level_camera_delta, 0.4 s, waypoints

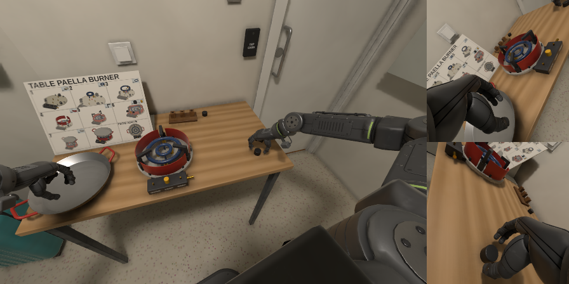R 193 527 472, 0 100 0, -87 0 50, 46, tips 13 10 104, 20 68 105, 5 68 105, -9 33 55, -18 33 50. L -385 387 209, 0 100 0, -14 0 -99, 29, tips 10 -19 104, 18 -60 106, 3 -60 105, -8 -34 55, -18 -33 50. Base. Head -26 46. Camera 558, 0 72 70, 100 0 0

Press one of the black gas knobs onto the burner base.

R500511500500500500501t500500500i500500500m500500500r500500500l501500500 L500500500500500500499t500500500m500500500r500500500l501500499 B500500500 E500500
